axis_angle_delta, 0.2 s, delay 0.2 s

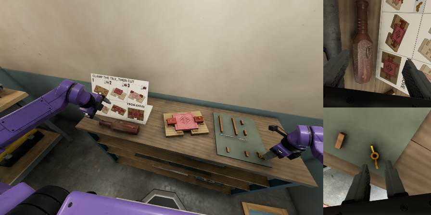R 406 -518 65, 0 0 -100, 53 -85 0, 28. L 470 382 205, 39 1 -92, 90 -21 38, 94. Base. Camera 129 11 649, 67 10 -73, 14 -99 0

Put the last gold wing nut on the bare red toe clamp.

right position: 0.8 0.7 -3.0; rotation: -0.04 0.32 0.95 1.6; gripper: 2.0
left position: 0.0 0.0 0.0
base: 0.0 0.0 0.0
